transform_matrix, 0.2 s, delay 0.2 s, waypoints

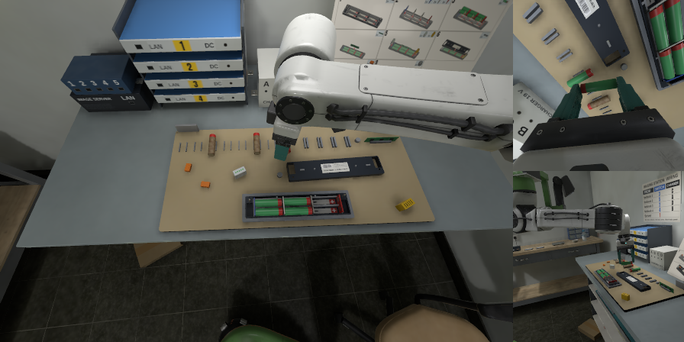R 768 230 79, 3 0 -100, -100 -1 -3, 64. Base. Head 18 65. Camera 500 214 472, 40 13 -91, 31 -95 0
matrix: 0.006 -1.000 0.025 0.768 -1.000 -0.005 0.005 0.230 -0.005 -0.025 -1.000 0.079; gripper: 0.064
base: 0.000 0.000 0.000
head: 0.317 1.134

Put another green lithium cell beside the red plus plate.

matrix: -0.462 -0.886 0.037 0.725 -0.887 0.461 -0.023 0.177 0.004 -0.043 -0.999 0.083; gripper: 0.061
